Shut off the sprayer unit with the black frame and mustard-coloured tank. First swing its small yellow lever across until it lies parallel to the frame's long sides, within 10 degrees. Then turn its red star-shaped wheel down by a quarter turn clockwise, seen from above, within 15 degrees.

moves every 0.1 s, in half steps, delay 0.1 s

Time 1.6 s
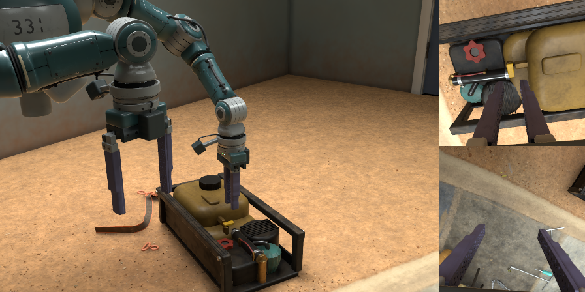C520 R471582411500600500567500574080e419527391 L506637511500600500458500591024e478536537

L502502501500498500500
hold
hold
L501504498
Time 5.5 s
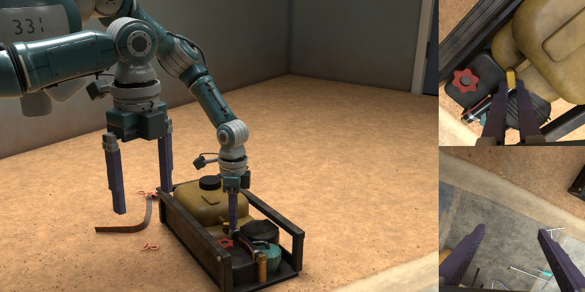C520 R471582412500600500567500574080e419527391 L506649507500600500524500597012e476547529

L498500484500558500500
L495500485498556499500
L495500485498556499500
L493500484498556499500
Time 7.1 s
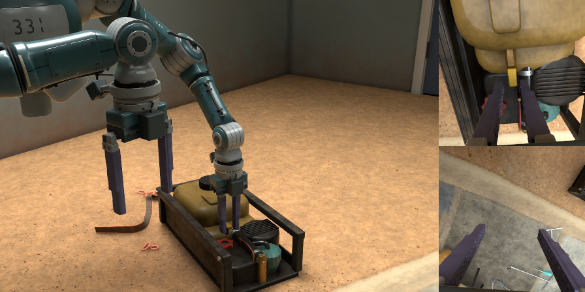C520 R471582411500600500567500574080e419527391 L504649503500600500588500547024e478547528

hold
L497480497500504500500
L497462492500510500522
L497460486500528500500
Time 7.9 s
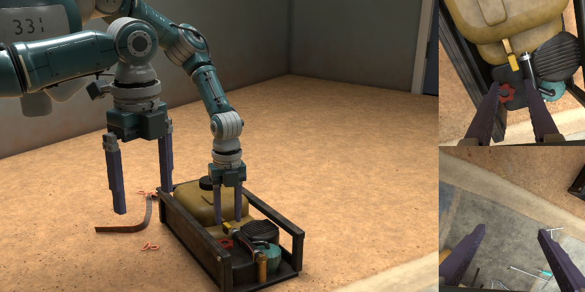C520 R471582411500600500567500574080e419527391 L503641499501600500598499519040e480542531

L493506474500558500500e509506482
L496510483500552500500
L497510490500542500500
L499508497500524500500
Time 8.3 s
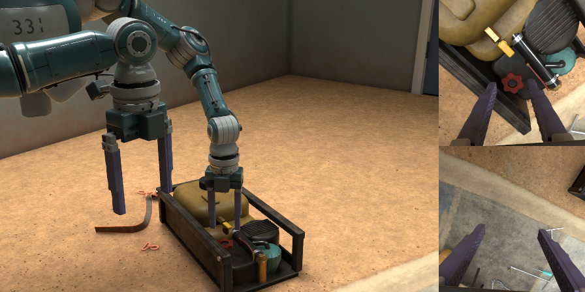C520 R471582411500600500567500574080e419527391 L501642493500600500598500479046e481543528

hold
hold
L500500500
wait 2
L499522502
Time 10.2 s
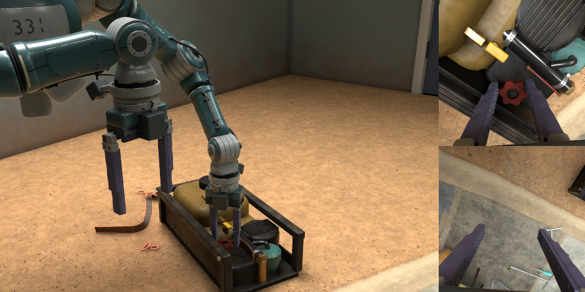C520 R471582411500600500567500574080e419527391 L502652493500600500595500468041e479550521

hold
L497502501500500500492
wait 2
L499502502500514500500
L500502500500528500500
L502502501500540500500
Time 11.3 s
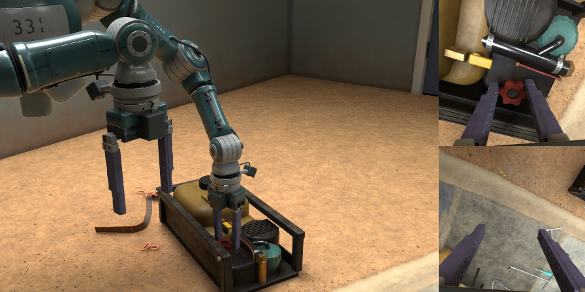C520 R471582411500600500567500574080e419527391 L502652492500600499574500433041e480549521

L503502497500558500500
L503502497500558500500
L503502497500558500500
L501502496501558498500
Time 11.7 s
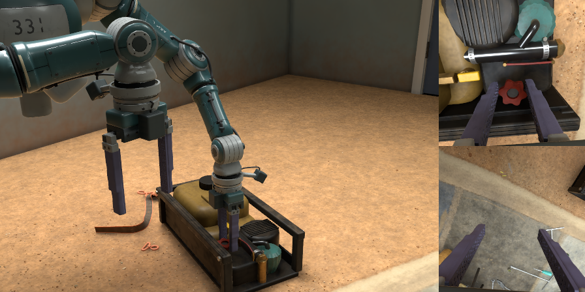C520 R471582411500600500567500574080e419527391 L503652492500600499541500409041e481549519

L501502496501558498500
L501502496500558500500
L501502496500556500500
L501502496500552500500
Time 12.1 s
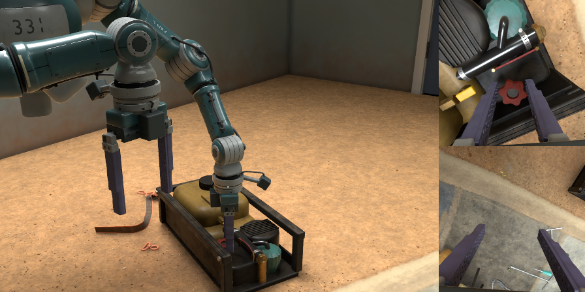C520 R471582411500600500567500574080e419527391 L503652491500600500496500400041e482549518

L501502496501544498500
L501502496501534498500
L501502498501524498510
L503502499500514500506
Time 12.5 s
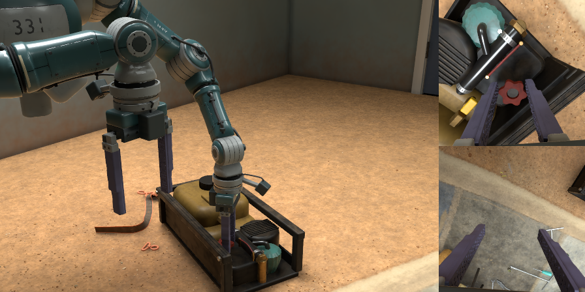C520 R471582411500600500567500574080e419527391 L503652490500600500473499404041e482548517

L503502499
hold
hold
hold
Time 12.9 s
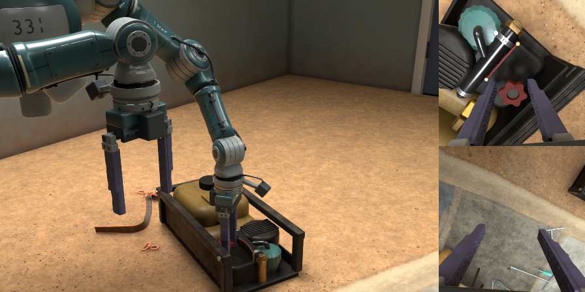C520 R471582411500600500567500574080e419527391 L504652490500600500469499405047e482549517

hold
hold
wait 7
L500482500
L500462500
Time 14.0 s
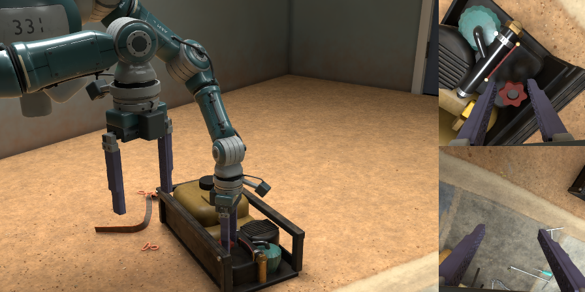C520 R471582411500600500567500574080e419527391 L504652490500600500469499405047e482549517

L501440503
L501426503500500500534
L502414501
L500412500
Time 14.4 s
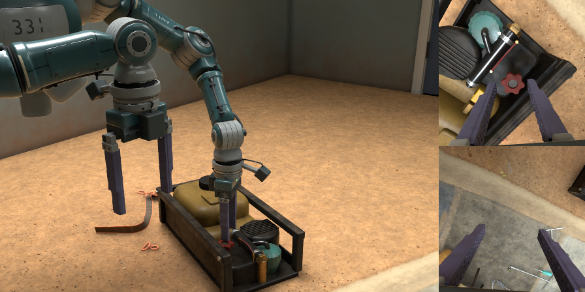C520 R471582411500600500567500574080e419527391 L504639490500600500469500405047e485538526

L500422500
L500440500
L498466499
hold
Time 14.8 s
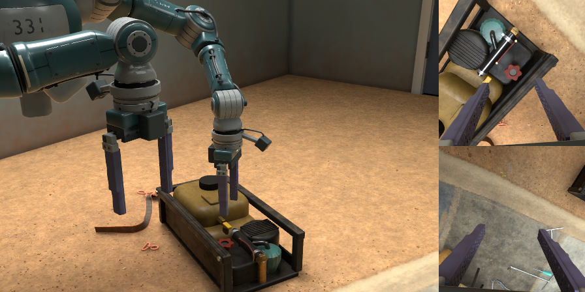C520 R471582411500600500567500574080e419527391 L504624490500600499469500405078e486530531

L500500500502500501500
hold
hold
hold
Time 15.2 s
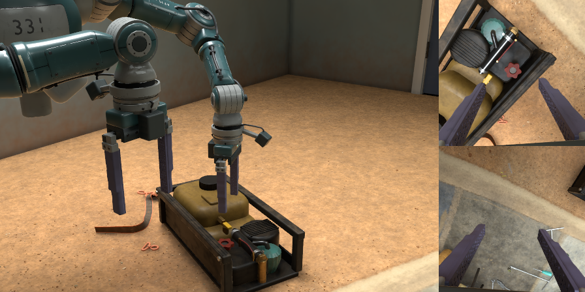C520 R471582411500600500567500574080e419527391 L504623490500600500469500405080e486530531

hold
hold
hold
hold
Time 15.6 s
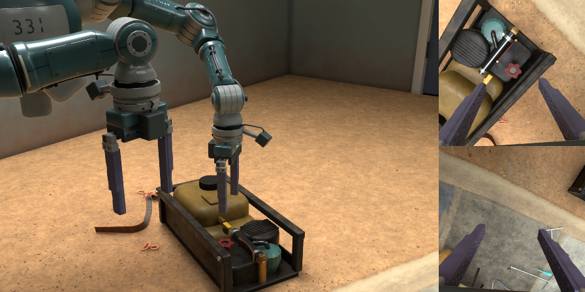C520 R471582411500600500567500574080e419527391 L504623490500600500469500405080e486530531

hold
hold
hold
hold
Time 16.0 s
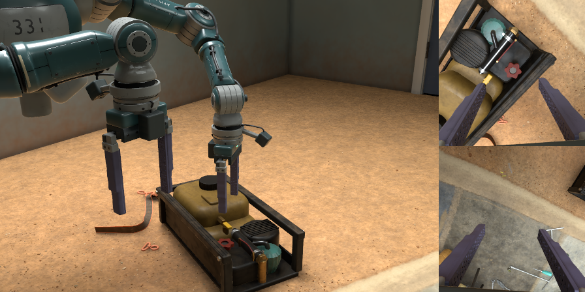C520 R471582411500600500567500574080e419527391 L504623490500600500469500405080e486530531

done
